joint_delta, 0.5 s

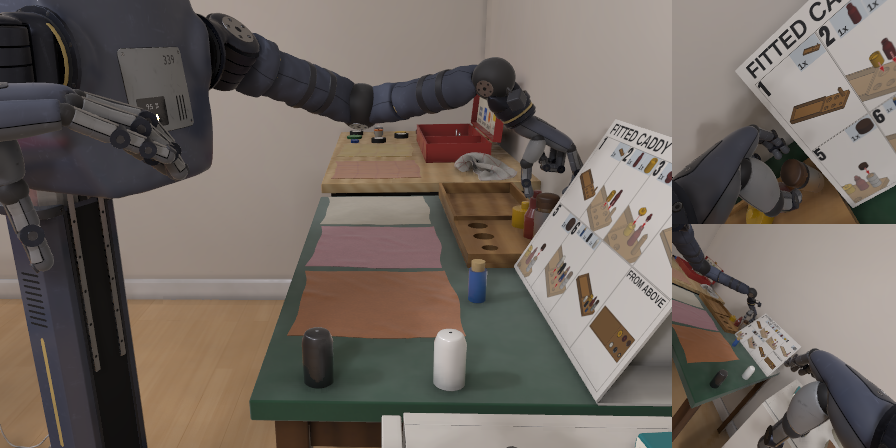R joints 87 114 -85 123 151 -50 -69, 359 -341 1032, 29 41 -87, 50 71 50, 96, tips 15 -12 123, 21 106 124, 4 106 125, -13 107 122, -28 104 102. L joints 45 58 -37 92 43 -76 43, 606 431 886, 0 0 -100, -93 -37 0, 53, tips 15 -13 124, 24 -81 125, 6 -80 125, -10 -40 66, -22 -39 59. Torso joints 637. Base. Camera 715 -664 1150, -42 86 -29, 90 43 -3

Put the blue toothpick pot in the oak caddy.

L521501507505511473491501t500500500i500500500m500499500r500500500l501499499 B500500500
